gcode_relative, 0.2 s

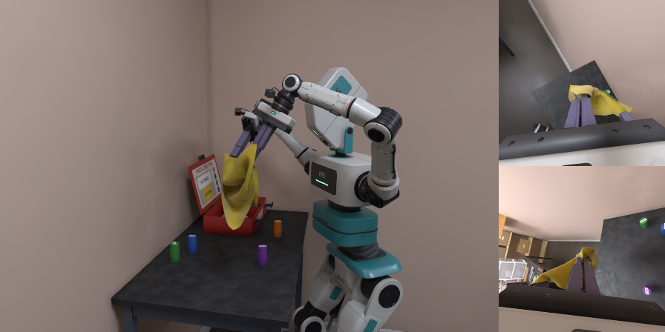R 511 1 458, 60 47 -64, -31 -61 -73, 4. L 493 157 480, 49 -10 -86, 54 -74 39, 2. Base. Camera 852 1258 669, -30 -94 -19, -95 30 0

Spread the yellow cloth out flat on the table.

T1 G91 G1 X-0.2 Y-0.5 Z-0.2 A0.0 B0.0 C0.0 S0.0
T2 G91 G1 X0.0 Y0.0 Z0.0 A0.0 B0.0 C0.0 S0.0
M100 (base) 0.0 0.0 3.1
